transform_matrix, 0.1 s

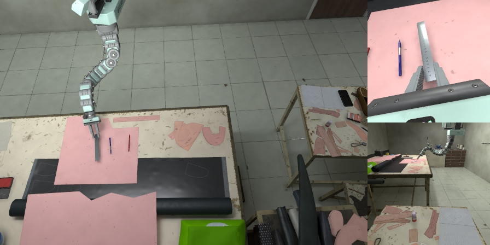R 808 19 113, 62 22 -75, 33 -94 -1, 27. Base. Camera 1605 804 1797, -51 -9 -86, -14 99 -1
matrix: 0.712 0.328 0.621 0.808 0.242 -0.945 0.220 0.019 0.659 -0.006 -0.752 0.113; gripper: 0.027
base: 0.000 0.000 0.000

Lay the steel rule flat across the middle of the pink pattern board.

matrix: 0.709 0.327 0.625 0.810 0.243 -0.945 0.219 0.023 0.662 -0.004 -0.750 0.095; gripper: 0.000
